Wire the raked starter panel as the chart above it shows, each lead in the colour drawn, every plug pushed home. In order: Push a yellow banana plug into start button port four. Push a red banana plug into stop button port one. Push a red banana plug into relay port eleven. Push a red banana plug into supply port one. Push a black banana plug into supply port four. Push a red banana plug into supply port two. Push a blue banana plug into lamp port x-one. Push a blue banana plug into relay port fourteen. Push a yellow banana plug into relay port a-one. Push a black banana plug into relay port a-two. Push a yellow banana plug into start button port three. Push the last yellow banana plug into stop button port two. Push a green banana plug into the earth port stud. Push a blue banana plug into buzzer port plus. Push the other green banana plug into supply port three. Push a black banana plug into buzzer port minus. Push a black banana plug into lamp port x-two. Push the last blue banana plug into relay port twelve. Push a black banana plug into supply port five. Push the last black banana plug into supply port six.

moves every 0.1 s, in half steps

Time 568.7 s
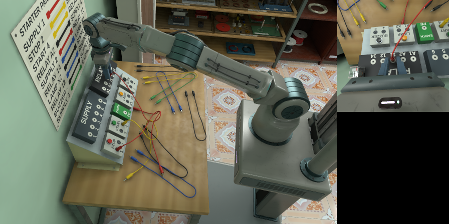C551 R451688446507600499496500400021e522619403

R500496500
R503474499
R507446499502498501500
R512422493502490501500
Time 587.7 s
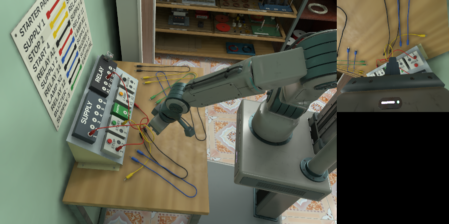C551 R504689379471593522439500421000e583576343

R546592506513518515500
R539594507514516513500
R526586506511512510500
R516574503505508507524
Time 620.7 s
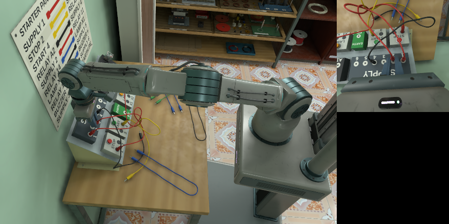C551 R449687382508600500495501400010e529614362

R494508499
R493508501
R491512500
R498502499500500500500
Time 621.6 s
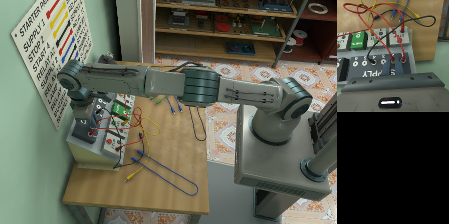C551 R449687382509600500495501400010e528615363

R497502501499500502500
R500500500500500504500
R502496501
R501496498
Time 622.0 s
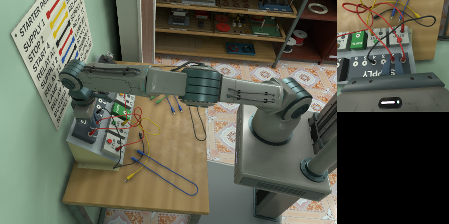C551 R449687382507600500495501400010e529614362

R502498496
R500502496
R495504497
R493508501
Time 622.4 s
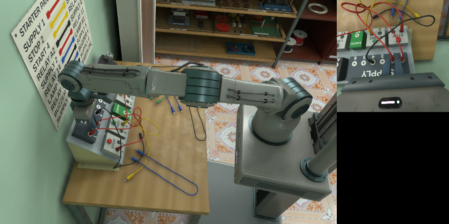C551 R449687381508600500495501400010e529614362

R493510501
R490514502
R499502502
hold
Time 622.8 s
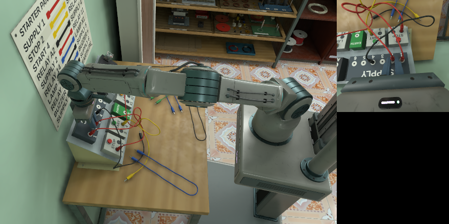C551 R449687381508600500495501400010e528615363

hold
hold
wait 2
R500500500
R502498501500502500500
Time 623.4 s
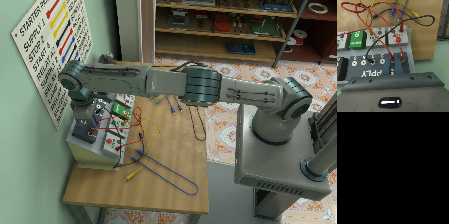C551 R449687381508600500495501400010e529614362

R505496504
R504496506
R502498510
R498504508
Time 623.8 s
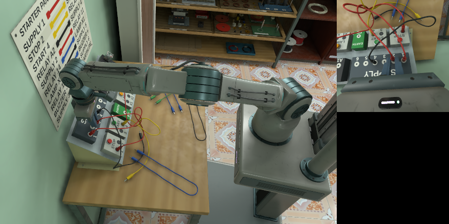C551 R449687383508600500494501400010e529613363

R496506505
R494508499
R492510498
R489514499
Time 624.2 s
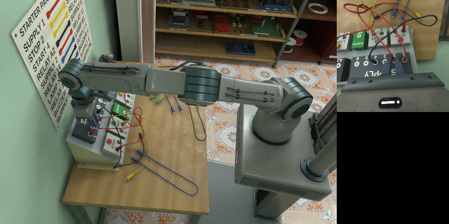C551 R449687383509600500494501400010e528615364

R498502499
hold
hold
R498502499500500500500
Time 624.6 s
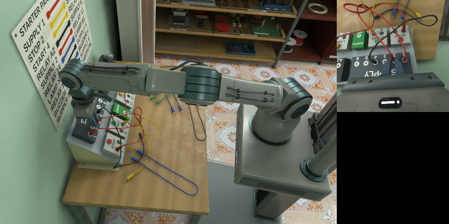C551 R449687383508600500494501400010e529614363

hold
hold
R501500498499498502500
R504498497
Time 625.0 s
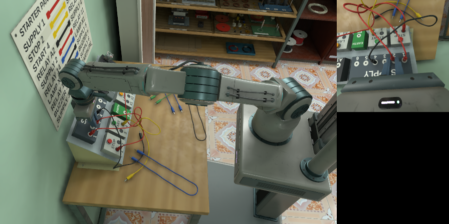C551 R449687383508600500495501400010e529614363

R502494496498498499500
R498494495
R495498496
R495502496
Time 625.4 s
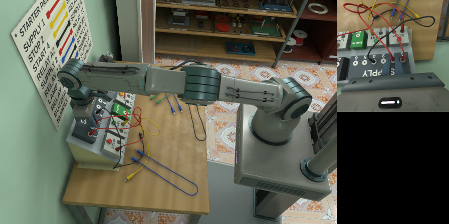C551 R448687382508600500495500400010e529614364

R494506499
R493510501
R492512503
R497502501500500500500
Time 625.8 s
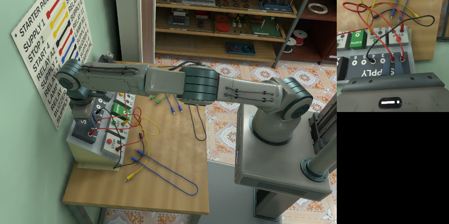C551 R448687382509600499495500400010e527615365

R499502502
hold
R501498498
hold
hold
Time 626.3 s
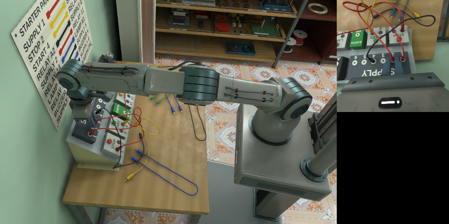C551 R448687382509600500495500400010e528615364

hold
R502498501501502503500
R504494502
R508494502
R509500500
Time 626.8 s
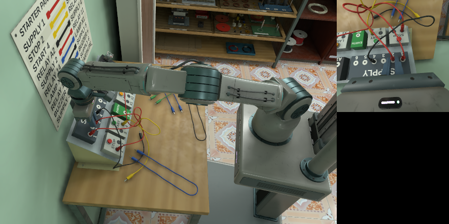C551 R449686382508600500495500400010e529613363

R509506500
R504508500
R497508501
R493508501
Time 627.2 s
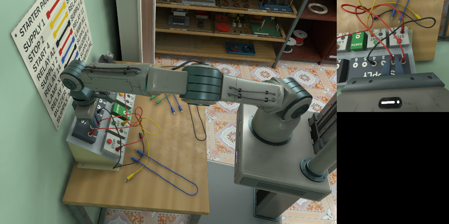C551 R449688382508600500495500400010e529613363

R493510501
R491512500
R498502499500500500500
hold
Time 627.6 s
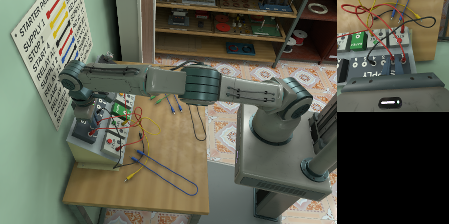C551 R449688382509600500495500400010e529614363

hold
hold
hold
hold
R506494501501500503500
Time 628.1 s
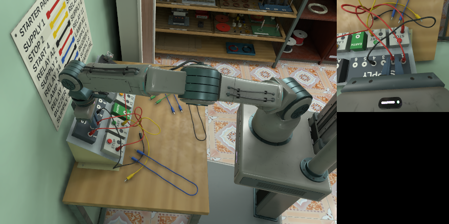C551 R449688382509600500495500400010e529614363

R511486501
R509486500
hold
hold
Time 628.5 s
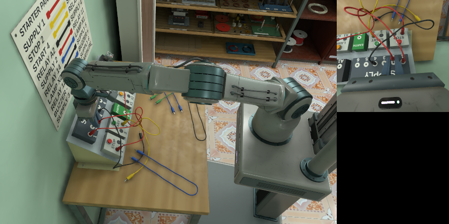C551 R451686382507600500495501400010e531611362

hold
hold
R496498500499500520500
R493496501501500536500
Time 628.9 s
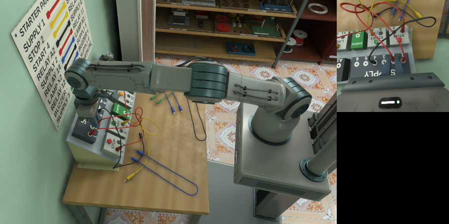C551 R450686382498600500495500400010e532609361

R500492500500500527500
R500496500
hold
hold
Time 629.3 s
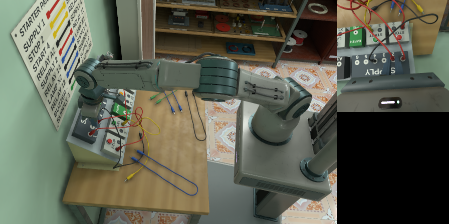C551 R450685382491600500495500400010e537603358

hold
hold
R498502499
R496506500
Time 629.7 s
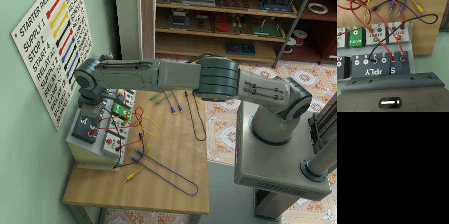C551 R450686382491600500495500400010e537603358

R495510502
R493510501
R493508501
R493508501
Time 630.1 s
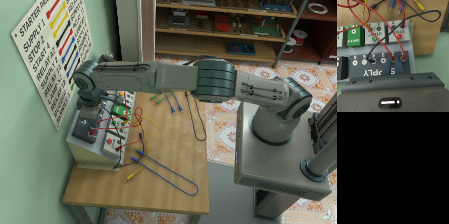C551 R448688382491600500495500400010e535605359

R493510501
R488512501501500503500
R488510501
R500500500500500500500
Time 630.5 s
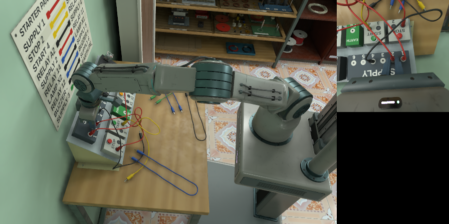C551 R448689382491600500494500400010e534607359

hold
R500500500
hold
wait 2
R497500501501500503511
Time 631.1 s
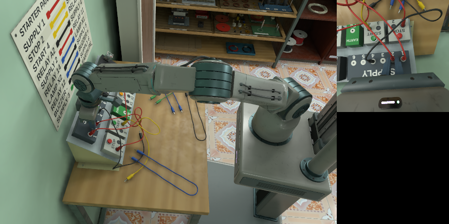C551 R448689382491600500494500400010e534606359

R497498501
hold
hold
R502500501
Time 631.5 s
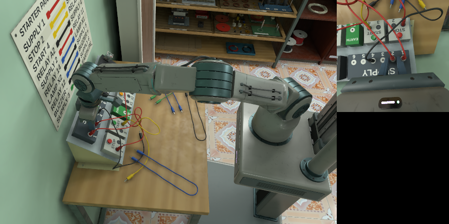C551 R447689382490600501494500400021e535606359

R521490499
R544474497
R541474497
R521488499
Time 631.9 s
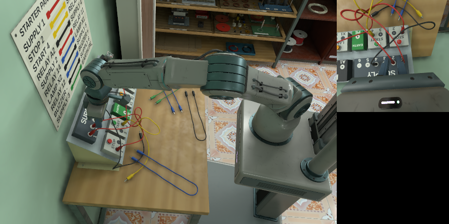C551 R454685382490599501494500400021e540600357

hold
hold
R500498500500498500479
hold
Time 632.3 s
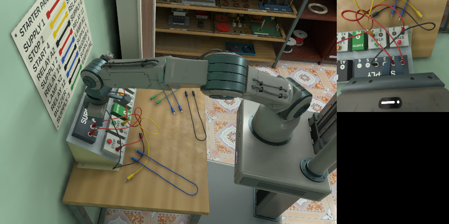C551 R454684382490599501495500400003e540599357

hold
hold
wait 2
R500504500
R496508500
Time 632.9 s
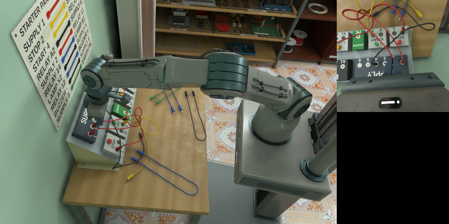C551 R454684382490599501495500400002e540599357

R494512499
R491516500499502497500
R491518500
R490522502
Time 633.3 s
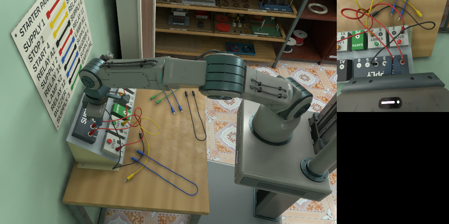C551 R453685382491600500495500400002e539601357

R491522500
R489524499
R487528500
R485532499
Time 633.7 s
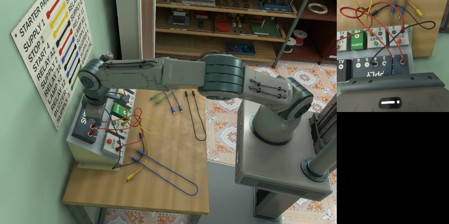C551 R453685382491600500495500400002e538602358

R482536500
R480540499
R493506501
hold
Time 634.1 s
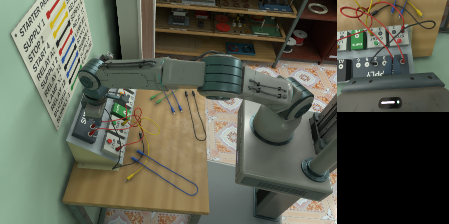C551 R452685382491600500495500400002e538601358

R494508499
hold
R493508501500500500500
hold
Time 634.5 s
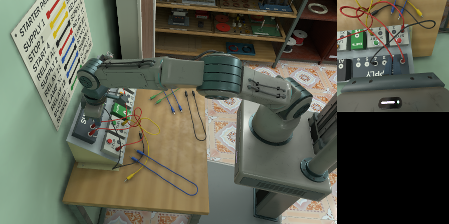C551 R452685382492600500495500400002e538601358

R496508500
R497506501
R500502500500500500519
R502502501
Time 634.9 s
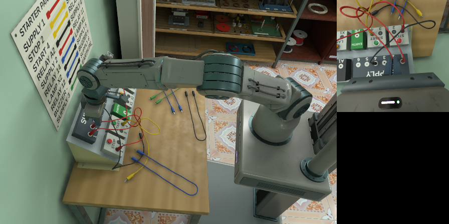C551 R452685382492600500495500400014e538601358

hold
hold
R501496498
R503476499
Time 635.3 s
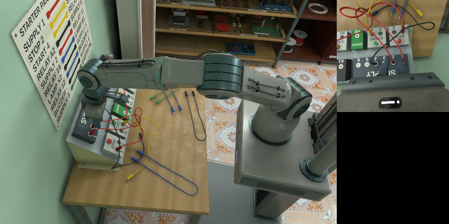C551 R453685382492600500495500400021e538601358

R506450501
R517428497501504503500
R532418493501510507500e549448486
R558440486502518514500e578436466
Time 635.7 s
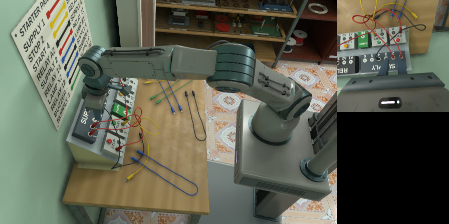C551 R456671381489599501491500400021e545593357

R581472479503524521500e605428457
R594494476505526527500e618432457
R595504477507524528479e622442463
R592522480509520528500e612458465
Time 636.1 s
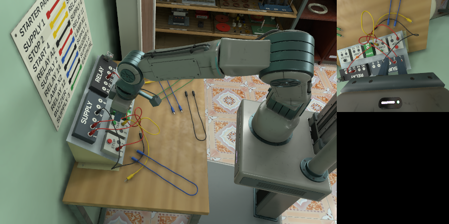C551 R475668376471595508474500403019e570578349

R585540481510520529500
R573558482511518528500
R562572485510516525500
R551582491511514523500
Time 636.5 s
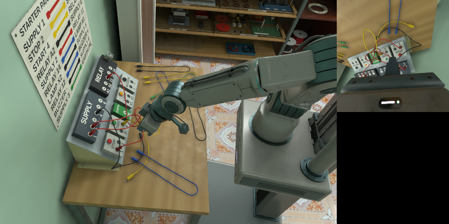C551 R491680372454587519461500408000e586576341

R541588493511512523500
R534592494510512520500
R528594498511510519500
R513594502509508518500
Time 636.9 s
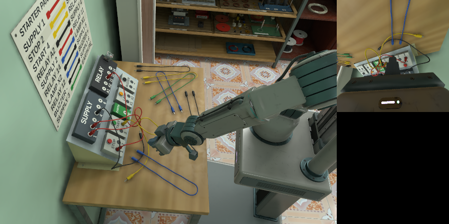C551 R498697371444578529454500411000e579582336

R494592504508508515500
R470572512505506509500
R451548519503502504521
R452528521
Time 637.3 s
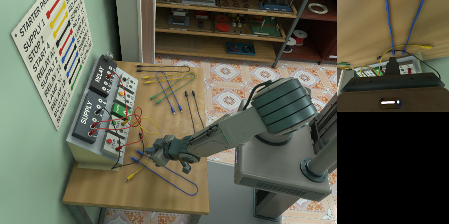C551 R495714373439571536449500414000e564595332

R464518516
R481508507
hold
hold
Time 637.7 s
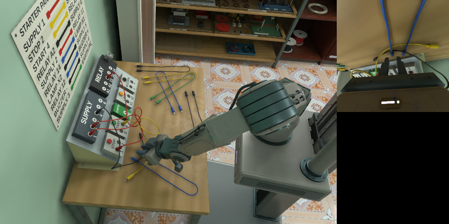C551 R489718376439571536449500414021e559598333

hold
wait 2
R500502500
R502504501
R502508501498500499500
